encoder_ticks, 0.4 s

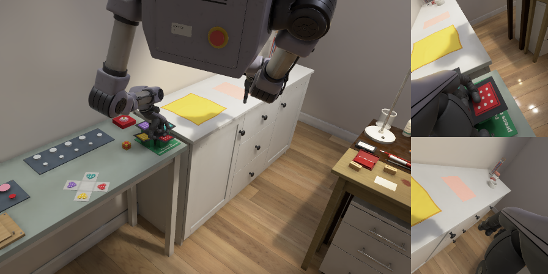R joints 28 -15 59 161 51 -170, 623 -13 195, 0 0 -100, 100 0 0, 96, tips 15 -12 123, 26 105 124, 5 106 125, -16 106 122, -40 102 103. L joints -18 11 93 28 -56 -15, 290 281 53, -29 -15 -95, -94 22 25, 27, tips 16 -17 108, 23 -74 108, 5 -43 74, -11 -40 66, -27 -38 60. Torso joints 777. Base. Camera -777 -267 872, 80 25 -55, 36 -93 10
2365,1883,2718,3885,2628,109,96,15,-12,123,26,105,124,5,106,125,-16,106,122,-40,102,103,1842,2169,3106,2371,1414,1878,27,16,-17,108,23,-74,108,5,-43,74,-11,-40,66,-27,-38,60,777,0,0,2048

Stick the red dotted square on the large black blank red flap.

2365,1883,2719,3885,2629,109,96,15,-12,123,26,105,124,5,106,125,-16,106,122,-40,102,103,1827,2175,3132,2369,1403,1883,32,16,-14,110,24,-83,113,5,-43,74,-11,-40,66,-27,-38,60,776,0,0,2048
